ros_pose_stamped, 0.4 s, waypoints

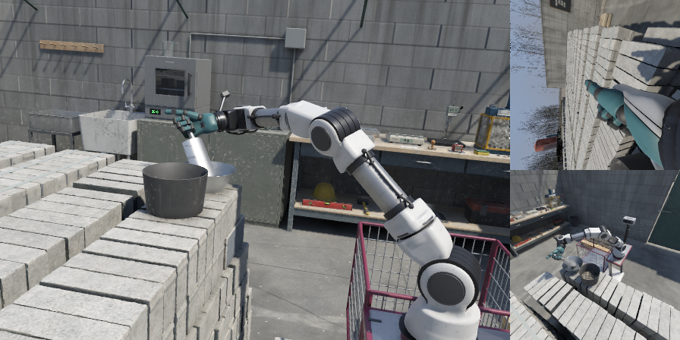R 61 -854 1303, 90 -36 25, -17 -82 -55, 0, tips 69 93 80, 22 41 62, 6 39 53, -12 41 47. Camera 1179 -399 1481, -95 -17 -26, -20 98 7
pose: {position: {x: 0.0609, y: -0.8539, z: 1.3027}, orientation: {x: -0.538, y: 0.290, z: -0.786, w: 0.091}}
gripper: {position: 0.0000}
thumb: {thumb_x: 0.0695, thumb_y: 0.0927, thumb_z: 0.0795}
index: {index_x: 0.0221, index_y: 0.0413, index_z: 0.0625}
middle: {middle_x: 0.0056, middle_y: 0.0394, middle_z: 0.0535}
ring: {ring_x: -0.0120, ring_y: 0.0408, ring_z: 0.0469}

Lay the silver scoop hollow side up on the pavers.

pose: {position: {x: 0.0397, y: -0.8872, z: 1.2748}, orientation: {x: -0.463, y: 0.374, z: -0.785, w: 0.174}}
thumb: {thumb_x: 0.0640, thumb_y: 0.0959, thumb_z: 0.0793}
index: {index_x: 0.0222, index_y: 0.0429, index_z: 0.0595}
middle: {middle_x: 0.0054, middle_y: 0.0426, middle_z: 0.0538}
ring: {ring_x: -0.0124, ring_y: 0.0430, ring_z: 0.0468}
